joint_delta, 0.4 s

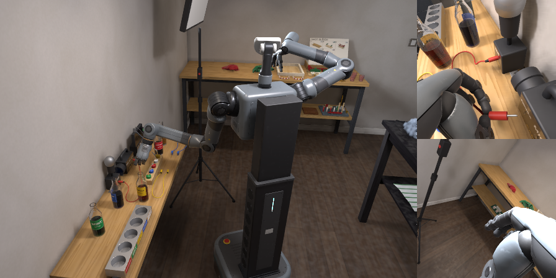R joints 51 109 -23 126 97 -73 44, 506 -315 518, 0 0 -100, 100 0 0, 96, tips 17 -13 122, 29 106 123, 6 107 125, -18 107 121. L joints 18 -1 58 88 -43 -88 117, 319 634 75, 33 27 -90, 92 -31 25, 0, tips 16 -36 107, 24 -52 109, 6 -44 64, -13 -42 57. Torso joints 754. Base. Camera -1252 681 1084, 84 -26 -49, -29 -96 1

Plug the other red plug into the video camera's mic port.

R500500500500500500500500t500500500 L546501531453473476648500t502495498i500506496m500500500r500500500 B500500500
